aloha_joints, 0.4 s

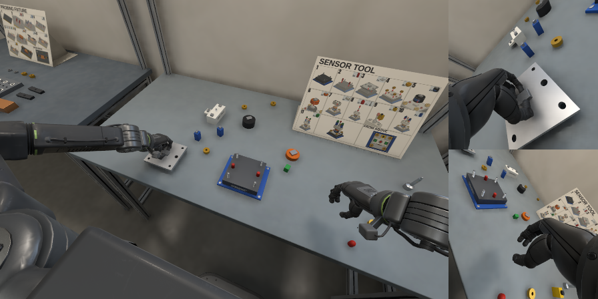R joints 101 67 -121 138 -135 48 -121, 409 -172 133, 1 0 -100, 87 49 1, 25, tips 13 21 104, 20 58 106, 5 58 105, -9 34 55, -18 32 50. L joints 87 82 -124 107 38 -27 59, 459 406 23, 1 0 -100, -100 1 -1, 7, tips 15 -25 90, 16 -53 91, 5 -36 58, -8 -34 52, -18 -33 47. Torso joints 748. Base. Head 22 50. Camera 123 29 593, 59 24 -77, 37 -93 0
[1.526, 1.424, -2.158, 1.863, 0.671, -0.473, 1.035, 0.09, 0.015, -0.025, 0.090, 0.016, -0.053, 0.091, 0.005, -0.036, 0.058, -0.008, -0.034, 0.052, -0.018, -0.033, 0.047, 1.766, 1.175, -2.111, 2.402, -2.365, 0.844, -2.120, 0.30, 0.013, 0.021, 0.104, 0.020, 0.058, 0.106, 0.005, 0.058, 0.105, -0.009, 0.034, 0.055, -0.018, 0.032, 0.050, 0.748, 0.000, 0.000, 0.000, 0.378, 0.879]

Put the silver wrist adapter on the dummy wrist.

[1.559, 1.451, -2.148, 1.903, 0.722, -0.512, 0.979, 0.00, 0.016, -0.041, 0.082, 0.018, -0.037, 0.082, 0.005, -0.036, 0.054, -0.008, -0.034, 0.050, -0.018, -0.034, 0.045, 1.766, 1.178, -2.111, 2.405, -2.366, 0.845, -2.120, 0.31, 0.013, 0.020, 0.104, 0.020, 0.058, 0.106, 0.005, 0.058, 0.105, -0.009, 0.034, 0.055, -0.018, 0.032, 0.050, 0.748, 0.000, 0.000, 0.000, 0.378, 0.879]
